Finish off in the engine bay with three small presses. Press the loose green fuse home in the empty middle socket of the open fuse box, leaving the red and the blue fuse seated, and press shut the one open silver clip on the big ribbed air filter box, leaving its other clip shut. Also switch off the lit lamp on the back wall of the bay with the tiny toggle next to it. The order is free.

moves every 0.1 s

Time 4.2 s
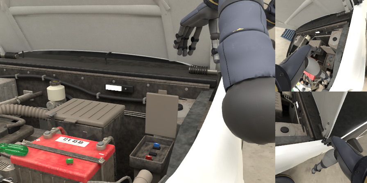C517 R607538489500600500461500592096t515488623i521606624m504606625r487607622l472604602e690493501 L543523415499600501539501408096t515512623i521394624m504394625r487393622l472396602e543528333

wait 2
Li501500500r500511501l500502501
Li502500500m501500500r500542494l502524507
Li502500500m502500500r502563467l506554496
Lr503549448l507560468
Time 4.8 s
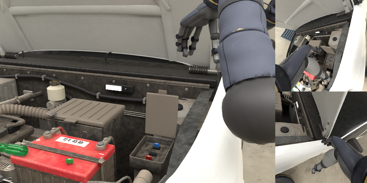C517 R607538489500600500461500592096t515488623i521606624m504606625r487607622l472604602e690493501 L543523415499600500539501408096t515512623i523395624m505394625r488439612l474425609e543528333

Ll505537455
Ll501510466
hold
Lt500499500i500502501m500501500r500499495l500499494
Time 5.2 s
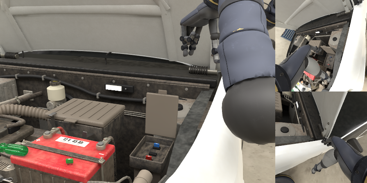C517 R607538489500600500461500592096t515488623i521606624m504606625r487607622l472604602e690493501 L543523415499600500539501408096t515512623i523394624m506394625r490460570l478462563e543528333

L495502499500501500500t500491501i500512501m500509500
L487505498500502500500t500488501i500514501m500512500r500500497
L475509495500504500500t500485501i501511500m500512500
L462513493500506500500t500487500i501510500m500512500
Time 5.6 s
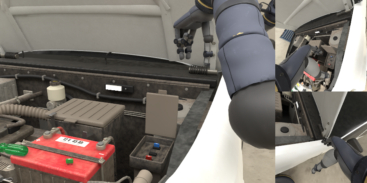C517 R607538489500600500461500592096t515488623i521606624m504606625r487607622l472604602e690493501 L537526414500600500536500407077t515500624i523409626m506406625r490460566l479461560e545529330

L455515492500507500500t500487500i500511500m500512500
L453517492500508500500t500486500i500511500m500512500
L452517492500508500500t500488500i500511500m501512500
L453517492500508501500t500490500i500512500m501512500
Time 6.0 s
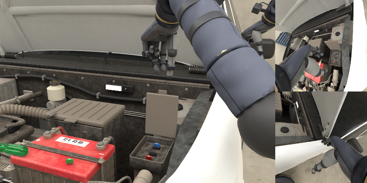C517 R607538489500600500461500592096t515488623i521606624m504606625r487607622l472604602e690493501 L519532410500600500526500403050t515485624i524421626m506419625r490460566l479461560e547531329

L453517492500508501500t500491500i500513500m500512500
L453516492500508501500t500491500i500507500m500512500
L453516492500508501500t500492500i500506500m500505500
L453517492500507500500t500496500m500504500
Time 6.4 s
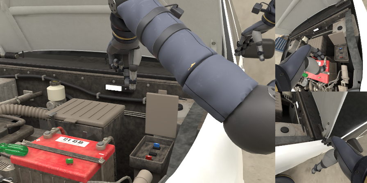C517 R607538489500600500461500592096t515488623i521606624m504606625r487607622l472604602e690493501 L495541406500600500512500401022t515472625i524434626m507435625r490460566l479461560e543531333

L454520492500507500500t500500499i500503499
L456523493500507501500t501494498i499505498m500505498r500500499l500499499
L458526494500507501500t500499500i500500499m500501500r499500500l500499500
L461530494499507501500i500499501r499500500
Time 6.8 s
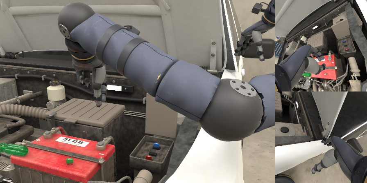C517 R607538489500600500461500592096t515488623i521606624m504606625r487607622l472604602e690493501 L477549403501600501503501400015t516468623i523439624m506438624r490460566l478461559e535532343

L465535494499506501500r500500501
L468538495500505501500m500499500
L471539496500504501500
L473539496500504501500
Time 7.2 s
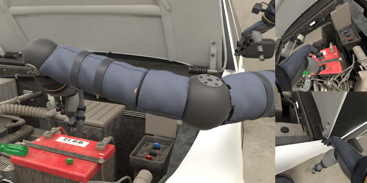C517 R607538489500600500461500592096t515488623i521606624m504606625r487607622l472604602e690493501 L460568400501600500493500400018t515470624i524437626m506437625r490460567l478460560e529533355

L479532496500503501500
L486522497
L492511498499501501500
hold
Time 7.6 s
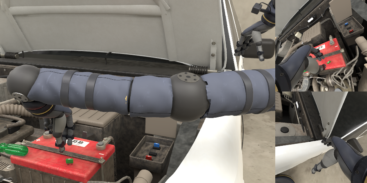C517 R607538489500600500461500592096t515488623i521606624m504606625r487607622l472604602e690493501 L453578398500600500490500401018t515470624i524437626m506437625r490460567l478460560e524535368

L500499501500500500500
hold
hold
L501503500500498500500
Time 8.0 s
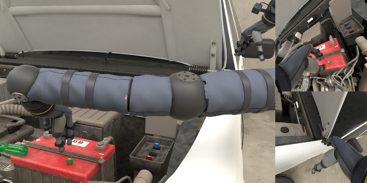C517 R607538489500600500461500592096t515488623i521606624m504606625r487607622l472604602e690493501 L453578399500600500490500401018t515470624i524437626m506437625r490460567l478460560e524535368

L503509500500494500500
L505514501500492500500
L506518502500491500500
L505518502500493500500
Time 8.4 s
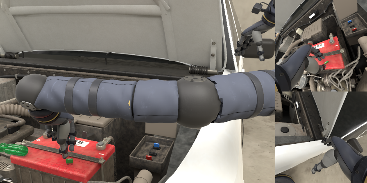C517 R607538489500600500461500592096t515488623i521606624m504606625r487607622l472604602e690493501 L455584399500600500501500400018t515470624i524437626m506437625r490460567l478460560e527535358

L503515501
L501510500501499500500
L500506500
L500504500
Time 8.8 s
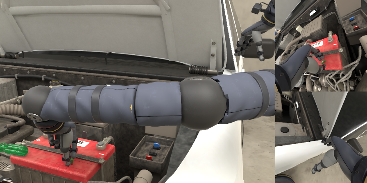C517 R607538489500600500461500592096t515488623i521606624m504606625r487607622l472604602e690493501 L455589399500600500504500400018t515470624i524437626m506437625r490460567l478460560e528534356

hold
hold
Lt500499500i500502500m500501500
Lt500495500i500506500m500505500
Li500506500
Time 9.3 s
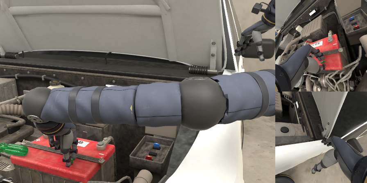C517 R607538489500600500461500592096t515488623i521606624m504606625r487607622l472604602e690493501 L455590399500600500504500400015t515469624i524440626m507438625r490460567l478460560e528534356

Lt500495500i500507500m500505500
Lt500496500i500507500m500505500
Lt500496500i500506499m500505500
Lt500496500m500505500
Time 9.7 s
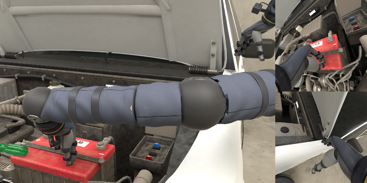C517 R607538489500600500461500592096t515488623i521606624m504606625r487607622l472604602e690493501 L455590399500600500504500400003t515464625i524447626m507445626r490460567l478460560e528534356

Lt500497499i499504499m500501499r500500499
Lt501492497i499505499m499502498r500500498l501500499
Lt501487495i498508497m499505497r500500497l501500497
Lt501486495r500500497
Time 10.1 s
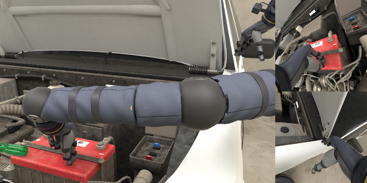C517 R607538489500600500461500592096t515488623i521606624m504606625r487607622l472604602e690493501 L455590399500600500504500400001t515463624i524449626m506445625r490460565l479460558e528534356

L501494500i498508497m500507497r500500497l501500497
L501484500500501500500r500500497
L502471501500502500500t502487496r500500497l500500498
L505459505500504500500m499506497r500500497l500500498
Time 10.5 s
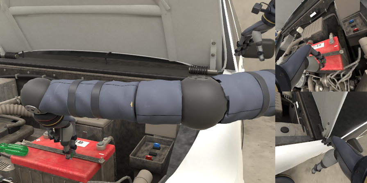C517 R607538489500600500461500592096t515488623i521606624m504606625r487607622l472604602e690493501 L456583400500600500502500400000t515463624i525449626m507446625r490460561l479460555e528534356

L515463515499505500500
L528478528499506500500r500499497l500499498
L536491535500507500500
L538499537501507500500e505500487
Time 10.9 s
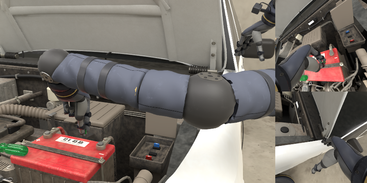C517 R607538489500600500461500592096t515488623i521606624m504606625r487607622l472604602e690493501 L466572410500600499493499400000t515463624i525449626m506446625r490460558l479459553e530532351

L539503537501507500500r500499499l500499498
L540505536500507499500
L542508531500508499500
L545509527501509500500r499499499
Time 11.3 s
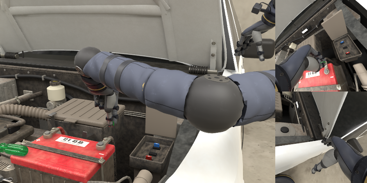C517 R607538489500600500461500592096t515488623i521606624m504606625r487607622l472604602e690493501 L484574426500600500482499402000t515463624i525449626m506446625r490459557l478458551e532532348

L548512520501509500500
L549515513500509499500
L545520510500509499500
L537526508500508499500
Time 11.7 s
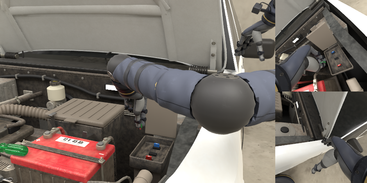C517 R607538489500600500461500592096t515488623i521606624m504606625r487607622l472604602e690493501 L505581433499600500468499405000t515463624i525449626m506446625r490458556l478458551e534530344

L527531507500505499500
L516533506501502500500
L508528504501501500500
L504519502
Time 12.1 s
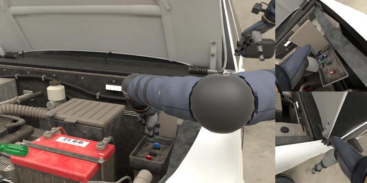C517 R607538489500600500461500592096t515488623i521606624m504606625r487607622l472604602e690493501 L513593436500600500464500407000t515463624i525449626m506446625r490458556l478458551e534530345

L502510501t503486495i497508497r500499500
hold
hold
hold
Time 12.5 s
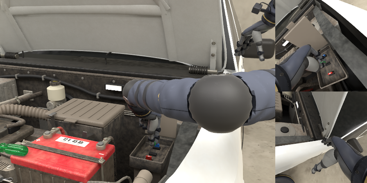C517 R607538489500600500461500592096t515488623i521606624m504606625r487607622l472604602e690493501 L514597436500600500463500407000t515463624i524449626m506446625r490457556l478458551e534530345

hold
L500503500500498500500
L501506501500496500500
L501510501500494500500
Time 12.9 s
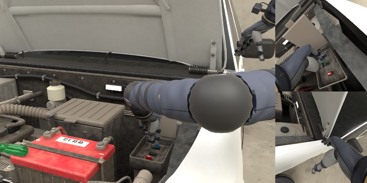C517 R607538489500600500461500592096t515488623i521606624m504606625r487607622l472604602e690493501 L514599436500600500466500406000t515463624i524449626m506446625r490457556l478458551e534530345

L500512501500492500500
L500511500500492500500
L501508500500494500500
L501504501
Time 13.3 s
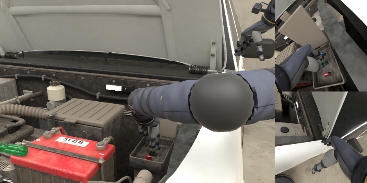C517 R607538489500600500461500592096t515488623i521606624m504606625r487607622l472604602e690493501 L514603437500600500477500403000t515463624i524449626m506446625r490457556l478458551e534530345

L501502502
L500502500
hold
L499501498
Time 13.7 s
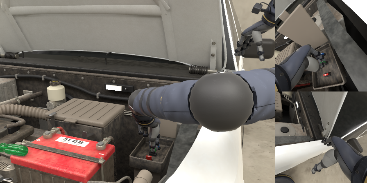C517 R607538489500600500461500592096t515488623i521606624m504606625r487607622l472604602e690493501 L514604437500600500477500403000t515462624i524449626m506446625r490457556l478458551e534530345

L499501498
L500502499
L500502500
L500502501
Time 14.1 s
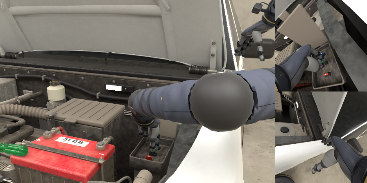C517 R607538489500600500461500592096t515488623i521606624m504606625r487607622l472604602e690493501 L514604437500600500477500403000t515463624i524449626m506446625r490457556l478458551e534530345

L500502502
L500502501
L500502499
L500502497
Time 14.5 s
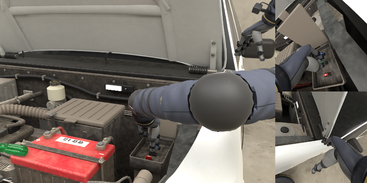C517 R607538489500600500461500592096t515488623i521606624m504606625r487607622l472604602e690493501 L514604437500600500477500403000t515462624i524449626m506446625r490457556l478458551e534530345

L500502497
L500502499
L500502500
L500502500
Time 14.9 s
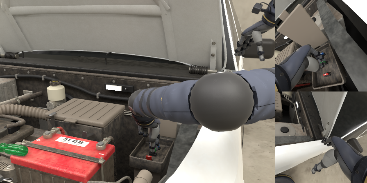C517 R607538489500600500461500592096t515488623i521606624m504606625r487607622l472604602e690493501 L514604437500600500477500403000t515463624i524449626m506446625r490457556l478458551e534530345

L500502500
hold
hold
L500503499t503480492i496513495m500508496
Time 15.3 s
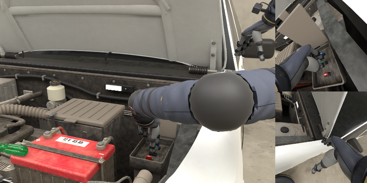C517 R607538489500600500461500592096t515488623i521606624m504606625r487607622l472604602e690493501 L514604437500600500477500403000t515462624i524449626m506446625r490457556l478458551e534530345

L499504498t504475489i495515493m499511495
L499506498t504474489
L499508498
L499509498i500515494
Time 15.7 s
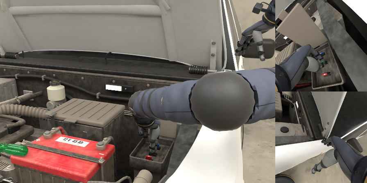C517 R608538489500600500461500592096t515488623i521606624m504606625r487607622l472604602e690493501 L514605436500600501477501403000t514462624i519448626m505446625r490457556l478458551e534530345

L498510498
L499511498
L500512498t503475489i494515493m500511494
R499500500 L501511499i492517492
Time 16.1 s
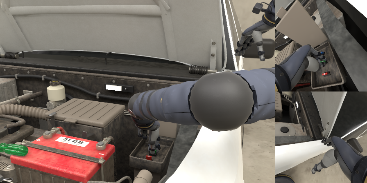C517 R608538489500600500461500592096t515488623i521606624m504606625r487607622l472604602e690493501 L513606437499600501477501403000t517461624i528449626m506447624r490457556l478458551e534530345

L501511498
Lt501476489i494513494
Li498515493
hold
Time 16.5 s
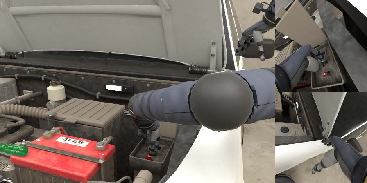C517 R608538489500600500461500592096t515488623i521606624m504606625r487607622l472604602e690493501 L513606437499600501477501403000t517462624i526449626m506448623r490457556l478458551e534530346

hold
L502511498i494513494
L502512498
L503513498
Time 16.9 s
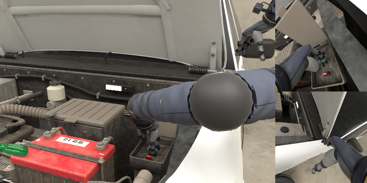C517 R608537489500600500461500592096t515488623i521606624m504606625r487607622l472604602e690493501 L513606437499600501478501402000t517461624i528449625m506452622r490457556l478458551e533530346

L503514497
hold
hold
L501507499t500487496i496506498m500502499
L501500500t500501500i500501500m500501500
